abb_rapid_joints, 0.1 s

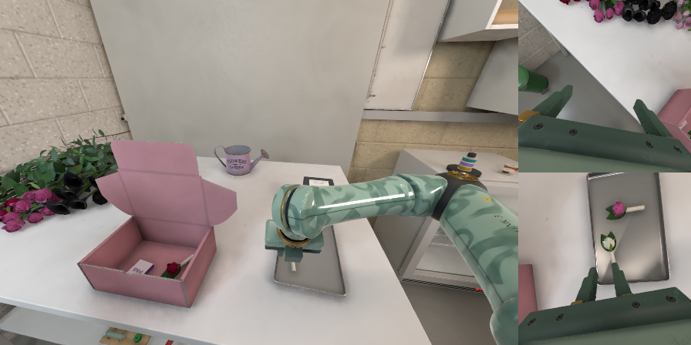R joints 96 54 -87 135 110 -123 -29, 432 -237 981, 34 -19 -92, -50 -87 -1, 26. L joints 83 58 -47 83 102 -108 51, 618 436 1085, 50 -1 -87, -1 -100 1, 110. Torso joints 294. Base. Head -24 27. Camera 168 -38 1359, 81 -37 -45, -41 -91 0
T_ROB_R: MoveAbsJ [96.1,53.8,-86.6,134.6,110.2,-123.4,-28.6], vmax, fine, tool0;
T_ROB_R: g_MoveTo 26.1;
T_ROB_L: MoveAbsJ [82.9,57.8,-47.2,83.2,102.2,-107.5,50.8], vmax, fine, tool0;
T_ROB_L: g_MoveTo 110.0;
Set_torso [293.6];
Set_base [0.0,0.0,0.0];
Set_head [-24.4,26.8];

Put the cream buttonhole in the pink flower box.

T_ROB_R: MoveAbsJ [92.1,58.6,-84.8,135.9,105.5,-120.6,-36.2], vmax, fine, tool0;
T_ROB_L: MoveAbsJ [82.8,57.8,-47.2,83.0,102.0,-107.4,50.7], vmax, fine, tool0;
Set_base [-0.2,-0.2,0.0];
